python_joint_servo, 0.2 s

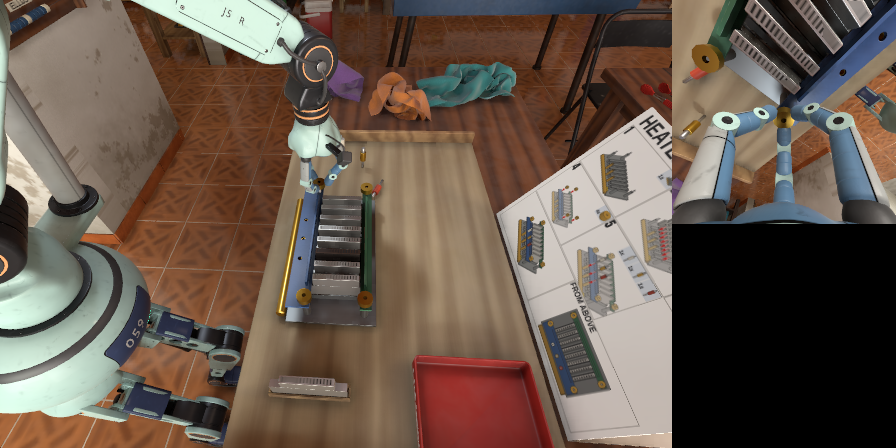R joints -31 20 99 -6 52 -156, 410 247 98, 0 0 -100, -98 -17 0, 19, tips 0 -18 146, 15 9 146, -15 9 146. Torso joints 217. Base. Camera 488 -250 566, -6 63 -77, 100 5 -3
arm.servo_j([-0.533, 0.356, 1.734, -0.113, 0.901, -2.719])
arm.gripper.move(0.019)
arm.move_thumb(0.000, -0.018, 0.146)
arm.move_index(0.015, 0.009, 0.146)
arm.move_middle(-0.015, 0.009, 0.146)
torso.move(0.217)
base.move(0.000, 0.000, 0.000)

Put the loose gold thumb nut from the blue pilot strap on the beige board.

arm.servo_j([-0.536, 0.343, 1.726, -0.112, 0.923, -2.710])
arm.gripper.move(0.004)
arm.move_thumb(0.000, -0.010, 0.143)
arm.move_index(0.007, 0.004, 0.142)
arm.move_middle(-0.007, 0.004, 0.142)
